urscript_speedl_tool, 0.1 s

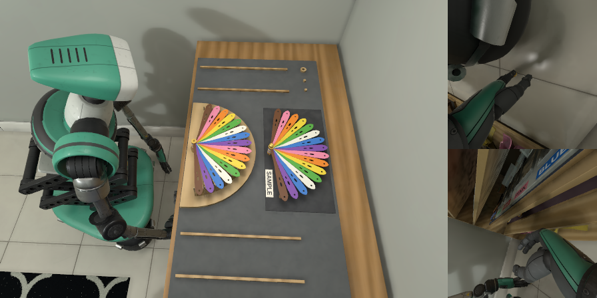R -221 1466 651, -32 5 95, 89 35 28, 33, tips 15 23 125, 24 71 125, 6 70 126, -10 40 66, -21 39 60. L -327 1681 996, 69 61 40, 25 -72 65, 49, tips 68 -87 87, 34 -146 93, 6 -157 98, -23 -148 93, -49 -122 85. Base. Camera 1768, -1 85 53, 100 1 0

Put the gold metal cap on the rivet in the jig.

speedl(in_tool([0.000, 0.000, 0.000, 0.00, 0.00, 0.00]), a=5) # right
rq_move(169) # right
set_thumb([0.000, 0.000, 0.000]) # right
set_index([0.000, 0.000, 0.000]) # right
set_middle([0.000, 0.000, 0.000]) # right
set_ring([0.000, 0.000, 0.000]) # right
set_little([0.000, 0.000, 0.000]) # right
speedl(in_tool([0.009, -0.026, 0.013, 0.00, 0.00, 0.00]), a=5) # left
rq_move(126) # left
set_thumb([0.000, 0.000, 0.000]) # left
set_index([0.000, 0.000, 0.000]) # left
set_middle([0.000, 0.000, 0.000]) # left
set_ring([0.000, 0.000, 0.000]) # left
set_little([0.000, 0.000, 0.000]) # left
set_base([0.000, 0.000, 0.00])
